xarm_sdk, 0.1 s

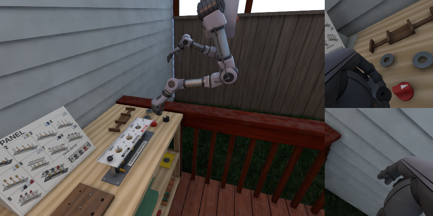R 399 -330 286, 0 0 -100, 100 0 0, 96, tips 15 -12 123, 26 105 124, 5 106 125, -16 106 122, -40 102 103. L 310 311 114, 0 -1 -100, -88 -47 0, 10, tips 14 -28 124, 22 -63 126, 5 -45 63, -12 -43 55, -28 -40 51. Base. Camera -87 1185 686, 33 -80 -49, -93 -36 -4
right.set_servo_cartesian([399.2, -330.0, 285.6, -179.7, 0.0, 90.2])
right.set_gripper_position(850)
right.move_thumb(15.0, -12.1, 123.1)
right.move_index(25.9, 105.4, 124.4)
right.move_middle(5.0, 106.3, 125.3)
right.move_ring(-16.1, 106.2, 121.7)
right.move_little(-39.7, 102.0, 103.2)
left.set_servo_cartesian([309.6, 311.1, 114.3, 179.9, -0.4, -61.8])
left.set_gripper_position(92)
left.move_thumb(14.1, -28.4, 124.0)
left.move_index(21.8, -62.7, 125.6)
left.move_middle(5.0, -44.8, 62.9)
left.move_ring(-11.8, -43.4, 55.4)
left.move_little(-27.7, -40.0, 51.1)
base.move(0.0, 0.0, 0.0)

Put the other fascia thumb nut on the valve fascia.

right.set_servo_cartesian([399.4, -330.0, 285.7, -179.7, 0.0, 90.2])
right.move_thumb(15.0, -12.0, 123.1)
left.set_servo_cartesian([318.3, 337.9, 125.3, 179.8, 0.1, -45.3])
left.set_gripper_position(0)
left.move_thumb(15.9, -39.1, 121.4)
left.move_index(20.9, -52.1, 121.7)
left.move_middle(5.0, -44.8, 62.8)
left.move_ring(-11.6, -43.5, 55.4)
left.move_little(-27.3, -39.2, 51.8)
base.move(0.0, 0.2, 0.0)
